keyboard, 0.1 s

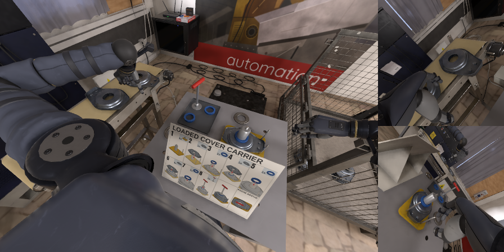R 483 471 298, -12 93 33, -91 -24 34, 22, tips 15 28 125, 24 65 126, 6 65 126, -10 40 66, -21 39 59. L -254 382 510, 5 100 4, 72 -1 -70, 80, tips 15 1 125, 24 -95 126, 6 -95 125, -10 -40 67, -21 -39 60. Base. Head 38 54. Camera 1356, 0 81 59, 100 0 0

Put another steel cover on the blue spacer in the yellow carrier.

R> x1 L> a20 s2 k1 q4
